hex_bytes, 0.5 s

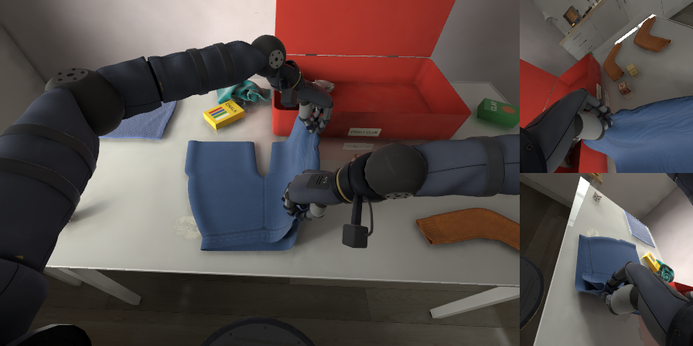R 86 457 241, 3 100 0, -88 3 47, 0, tips 13 46 121, 16 60 125, 3 59 125, -12 54 122, -27 56 109. L 132 423 470, 7 100 1, -98 7 -17, 0, tips 17 -46 122, 22 -58 126, 4 -53 123, -12 -50 122, -28 -52 109. Base. Head 6 52. Camera 530, 0 79 61, 100 0 0

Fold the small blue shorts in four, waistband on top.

8A293472285B7D1836FFF80080080080080080080080080080080080080080080079AA096898E081B85CFFF800800800800800800800800800800800800800800800800800800800800
